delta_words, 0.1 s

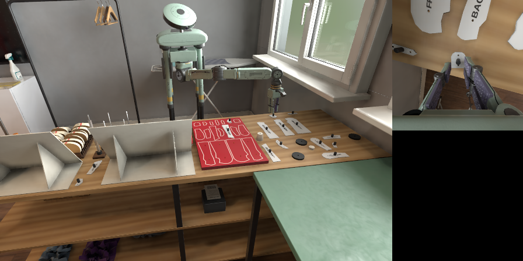R 502 617 1352, 5 100 -3, -92 4 -39, 28. Base. Camera 666, -2 49 87, 100 4 0

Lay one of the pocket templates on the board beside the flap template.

R down 5 near 1 tipaway 0
